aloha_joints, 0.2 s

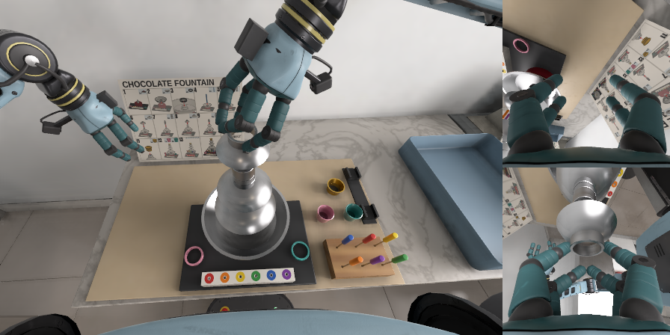R joints 121 39 -91 110 -42 69 56, 348 13 438, -15 56 -82, -97 -26 0, 41, tips 19 -27 130, 19 30 131, -19 8 126, -19 -8 126. L joints 82 68 -71 104 -83 89 61, 483 280 279, 11 -23 -97, 91 42 0, 65, tips 18 40 131, 19 -41 131, -19 -40 131, -19 40 131. Torso joints 731. Base. Head -3 54. Camera 127 -2 642, 59 -3 -81, -5 -100 0
[1.424, 1.185, -1.232, 1.814, -1.449, 1.553, 1.065, 0.58, 0.018, 0.040, 0.131, 0.019, -0.041, 0.131, -0.019, -0.040, 0.131, -0.019, 0.040, 0.131, 2.108, 0.689, -1.583, 1.925, -0.731, 1.208, 0.981, 0.37, 0.019, -0.027, 0.130, 0.019, 0.030, 0.131, -0.019, 0.008, 0.126, -0.019, -0.008, 0.126, 0.731, 0.000, 0.000, 0.000, -0.047, 0.941]

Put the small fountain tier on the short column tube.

[1.424, 1.185, -1.232, 1.814, -1.449, 1.552, 1.065, 0.58, 0.018, 0.040, 0.131, 0.019, -0.041, 0.131, -0.019, -0.040, 0.131, -0.019, 0.040, 0.131, 2.108, 0.674, -1.593, 1.914, -0.739, 1.215, 0.983, 0.24, 0.019, -0.012, 0.127, 0.019, 0.006, 0.125, -0.019, 0.008, 0.126, -0.019, -0.008, 0.126, 0.731, 0.000, 0.000, 0.000, -0.049, 0.941]
